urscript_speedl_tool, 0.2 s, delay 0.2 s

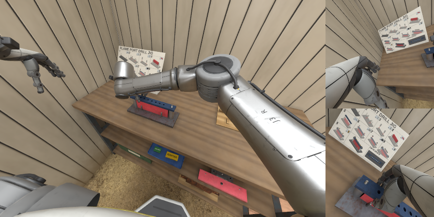R -131 412 521, -2 100 -2, 42 2 91, 34, tips 14 25 134, 26 75 135, 7 75 135, -11 46 60. L -456 232 399, 0 100 0, 12 0 -99, 104, tips 9 10 133, 25 -112 135, 6 -113 135, -11 -113 131. Base. Camera 516, 0 70 72, 100 0 0

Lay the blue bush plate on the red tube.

speedl(in_tool([0.003, 0.001, 0.002, 0.03, -0.04, 0.01]), a=5) # right
rq_move(209) # right
set_thumb([0.000, 0.000, 0.000]) # right
set_index([0.000, 0.000, 0.000]) # right
set_middle([0.000, 0.000, 0.000]) # right
set_ring([0.000, 0.000, 0.000]) # right
speedl(in_tool([0.000, 0.000, 0.000, 0.00, 0.00, 0.00]), a=5) # left
rq_move(0) # left
set_thumb([0.000, 0.000, 0.000]) # left
set_index([0.000, 0.000, 0.000]) # left
set_middle([0.000, 0.000, 0.000]) # left
set_ring([0.000, 0.000, 0.000]) # left
set_base([0.000, 0.000, 0.00])
